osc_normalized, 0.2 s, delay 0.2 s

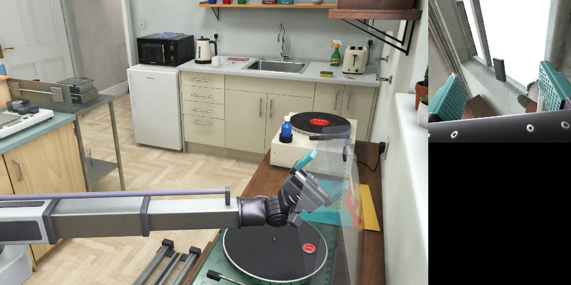R 380 -863 401, -5 -60 80, -6 -79 -61, 93. Base. Camera -362 -892 803, 84 35 -42, 38 -92 -2

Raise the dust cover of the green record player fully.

[-0.003, 0.050, -0.029, 0.044, -0.010, -0.028, -1.00, -0.001, 0.000, -0.002]
